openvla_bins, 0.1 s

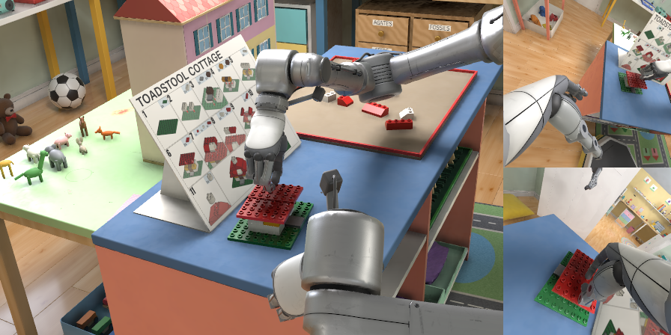R 42 37 1284, 7 88 48, -36 47 -81, 2, tips 17 37 122, 19 63 123, 7 47 80, -11 44 71. L 105 144 854, 53 16 84, 81 -40 -43, 104, tips 9 10 133, 25 -112 135, 6 -113 135, -11 -113 131. Base. Camera 716, -7 -88 -48

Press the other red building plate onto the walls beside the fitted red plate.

128 129 129 128 128 128 6 128 128 128 128 128 128 128 128 128 128 128 128 128 128 128 128 128 128 255 128 128 128 128 128 128 128 128 128 128 128 128 128 128 128
